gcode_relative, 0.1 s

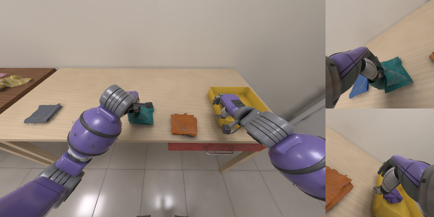R 496 -241 929, 45 1 -90, 90 1 45, 44, tips 15 17 124, 21 76 125, 4 76 125, -12 77 122. L 515 124 906, 13 1 -99, -98 -14 -14, 0, tips 16 -40 123, 22 -55 125, 4 -55 125, -13 -50 122. Base. Head 0 48. Camera 172 0 1291, 67 0 -74, 0 -100 0

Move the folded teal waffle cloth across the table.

T1 G91 G1 X0.0 Y0.0 Z0.0 A0.0 B0.0 C0.0 S43.6
T2 G91 G1 X5.3 Y-0.2 Z-0.6 A-0.7 B2.6 C1.5 S0.0
